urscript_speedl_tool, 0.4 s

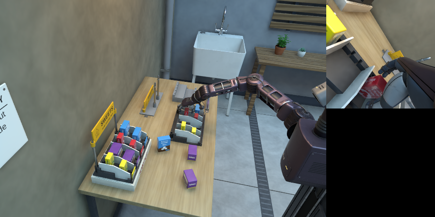R 177 867 1182, 6 97 24, -98 1 19, 61, tips 12 2 104, 19 76 106, 6 76 105, -9 33 55, -19 34 48. Base. Camera 965, 2 58 81, 100 -4 0

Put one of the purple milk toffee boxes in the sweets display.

speedl(in_tool([0.012, -0.005, -0.095, 0.00, 0.02, -0.04]), a=5)
rq_move(61)
set_thumb([0.000, 0.000, 0.000])
set_index([0.000, 0.000, 0.000])
set_middle([0.000, 0.000, 0.000])
set_ring([0.000, 0.000, 0.000])
set_little([-0.001, -0.003, 0.002])
set_base([0.000, 0.000, 0.000])
